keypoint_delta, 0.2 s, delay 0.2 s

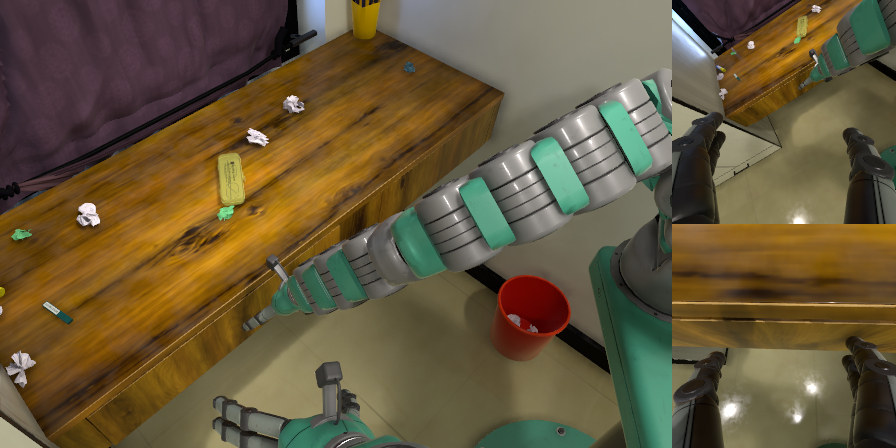R -126 898 559, -43 82 37, 65 0 76, 126, tips 0 -75 145, 12 75 146, -12 74 147. L -57 584 222, -43 67 60, 90 35 26, 126, tips 0 75 145, 12 -74 147, -12 -74 147. Camera 1598, 0 76 65, 100 0 0

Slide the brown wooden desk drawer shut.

R497501506502500501494500496t500500500i500499500 L500500500
